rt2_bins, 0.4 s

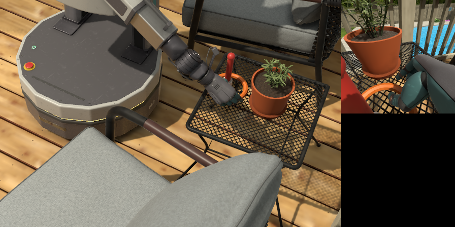R 73 692 449, -55 33 -77, 50 87 1, 15, tips 15 23 122, 15 72 123, 6 35 84, -8 30 75, -18 32 67. Camera 1323 1057 1940, -56 -28 -78, -48 88 3

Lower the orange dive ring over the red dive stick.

0 156 118 175 128 128 128 175 128 120 128 128 137 128 129 128 129 128 129 130 128 128 131
